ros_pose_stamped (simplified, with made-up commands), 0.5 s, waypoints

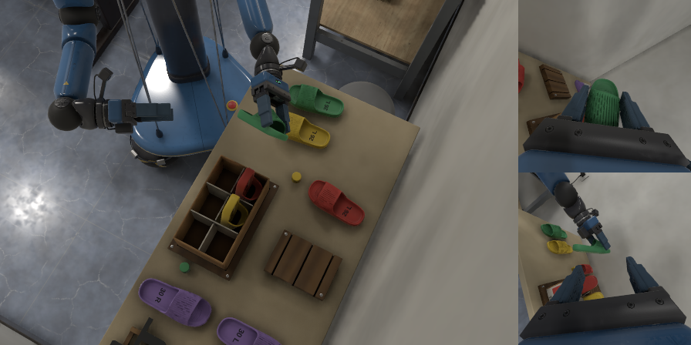R 470 -42 295, 15 99 -9, 32 4 95, 76. L 532 201 248, 99 -9 7, -11 -64 76, 56. Base. Camera 1005 59 1367, -31 7 -95, 21 98 0
right_pose: {position: {x: 0.4702, y: -0.0417, z: 0.2950}, orientation: {x: -0.168, y: -0.717, z: -0.674, w: 0.056}}
right_gripper: {position: 0.0758}
left_pose: {position: {x: 0.5319, y: 0.2010, z: 0.2478}, orientation: {x: 0.631, y: 0.259, z: 0.647, w: 0.340}}
left_gripper: {position: 0.0565}
base: {forward: 0.0000, left: 0.0000, turn_left: 0.000}

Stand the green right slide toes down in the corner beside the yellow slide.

right_pose: {position: {x: 0.4379, y: -0.0557, z: 0.3130}, orientation: {x: -0.042, y: -0.728, z: -0.683, w: 0.034}}
left_pose: {position: {x: 0.5171, y: 0.1152, z: 0.2804}, orientation: {x: 0.566, y: 0.407, z: 0.526, w: 0.487}}
left_gripper: {position: 0.0540}
base: {forward: 0.0001, left: -0.0001, turn_left: 0.000}
